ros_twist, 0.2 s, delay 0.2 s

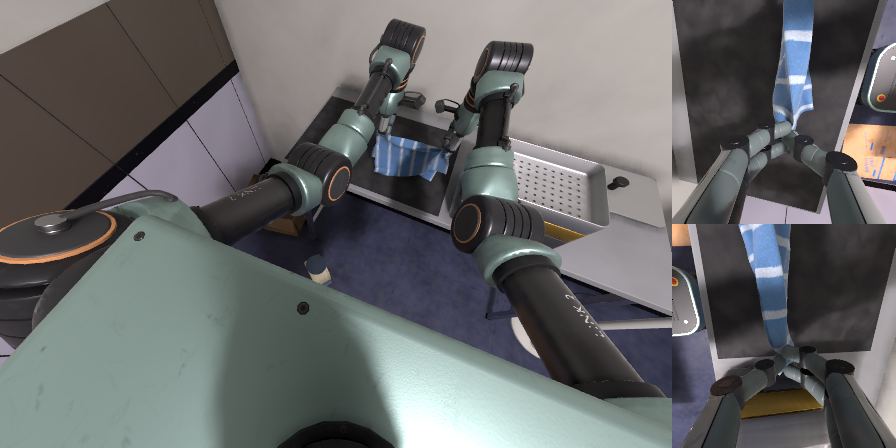R 688 -93 954, 14 0 -99, 99 0 14, 0, tips 0 -6 145, 12 5 146, -12 7 146. L 685 97 955, 14 0 -99, -99 -1 -14, 0, tips 0 7 146, 12 0 146, -12 -3 146. Base. Camera 114 24 1426, 42 17 -89, 37 -93 0

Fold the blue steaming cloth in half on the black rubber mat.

right_twist: {linear: {x: 0.114, y: 0.001, z: -0.101}, angular: {x: 0.02, y: -0.46, z: -0.01}}
right_gripper: {position: 0.000}
right_thumb: {thumb_x: 0.000, thumb_y: 0.000, thumb_z: 0.000}
right_index: {index_x: 0.000, index_y: 0.000, index_z: 0.000}
right_middle: {middle_x: 0.000, middle_y: 0.000, middle_z: 0.000}
left_twist: {linear: {x: 0.096, y: 0.000, z: -0.102}, angular: {x: 0.02, y: -0.41, z: 0.00}}
left_gripper: {position: 0.000}
left_thumb: {thumb_x: 0.000, thumb_y: 0.000, thumb_z: 0.000}
left_index: {index_x: 0.000, index_y: 0.000, index_z: 0.000}
left_middle: {middle_x: 0.000, middle_y: 0.000, middle_z: 0.000}
cmd_vel: {linear: {x: 0.000, y: 0.000}, angular: {z: 0.00}}
